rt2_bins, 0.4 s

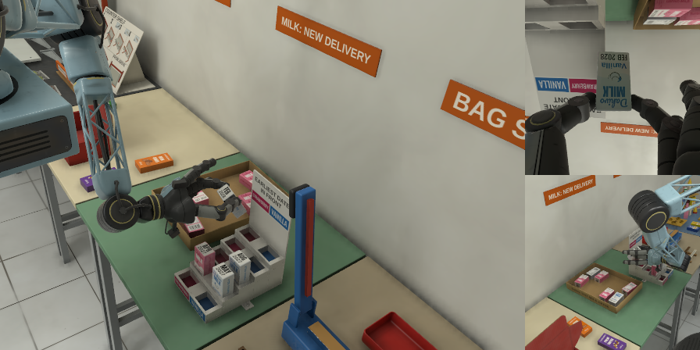R 575 20 207, 97 -21 -11, 21 98 4, 42, tips 0 -34 175, 30 104 172, 0 32 179, -30 104 172. Camera -39 -698 925, 59 57 -57, 73 -67 8

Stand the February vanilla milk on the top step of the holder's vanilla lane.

0 126 68 130 134 157 147 209 128 128 128 128 128 128 128 128 128 128 128 128
